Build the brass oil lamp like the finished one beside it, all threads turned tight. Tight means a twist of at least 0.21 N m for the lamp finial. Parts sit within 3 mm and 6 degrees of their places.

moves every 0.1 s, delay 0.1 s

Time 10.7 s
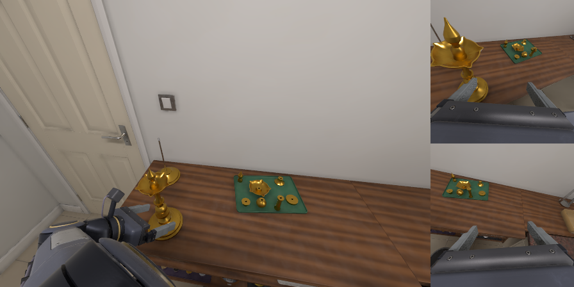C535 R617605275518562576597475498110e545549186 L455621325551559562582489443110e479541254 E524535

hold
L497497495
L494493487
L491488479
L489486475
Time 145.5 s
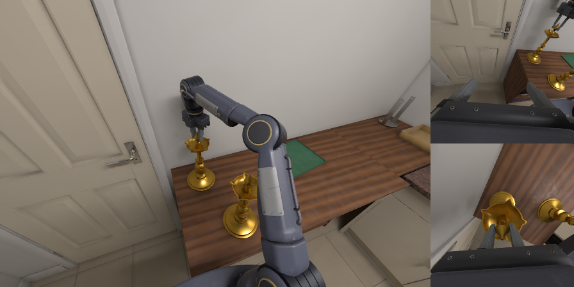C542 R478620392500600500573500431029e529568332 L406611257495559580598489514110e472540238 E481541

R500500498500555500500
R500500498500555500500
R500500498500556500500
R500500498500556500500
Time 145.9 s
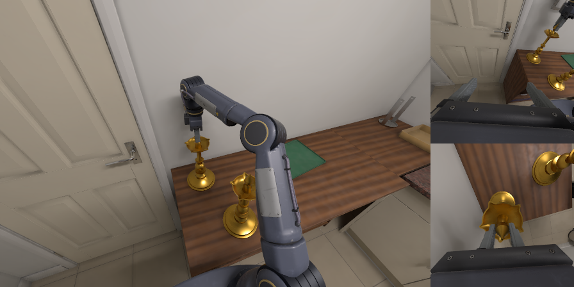C541 R478620392500600500501500400029e528566331 L406611257495559580598489514110e472540238 E481541

R500500498500552500500
R500499498500534500500
hold
hold
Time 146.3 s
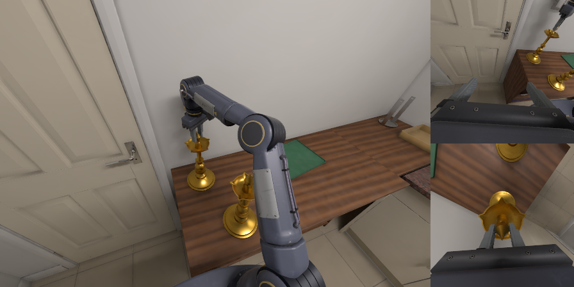C542 R478620392500600500438501422030e526565330 L406611257495559580598489514110e472540238 E481541

hold
R500499498500502500510
hold
hold
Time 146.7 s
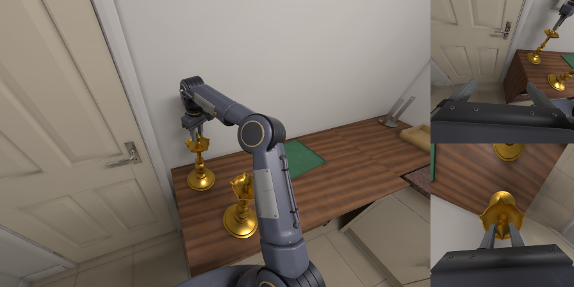C542 R478620392501600500437501423031e526565329 L406611257495559580598489514110e472540238 E481541

hold
hold
hold
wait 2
R501485499500495501507
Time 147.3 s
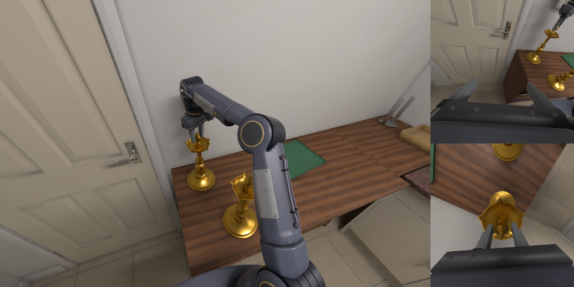C541 R478620392501600500436500423039e526565330 L406611257495559580598489514110e472540238 E481541

R502471498500490501517
R506462494502486500500
R512463490504485501500
R521475483506488502500e530471475
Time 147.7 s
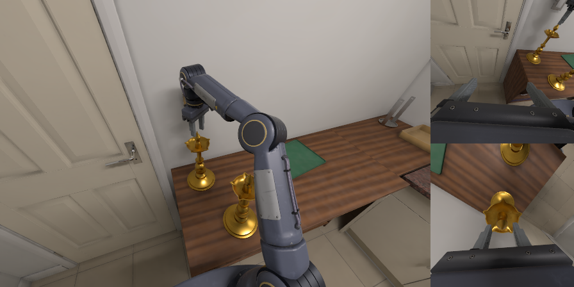C542 R481606390499600503452502413056e528561326 L406611257495559580598489514110e472540238 E481541

R529490478508492503500
R535496473510494503500
R537497470511494504500
R538497469511493504500
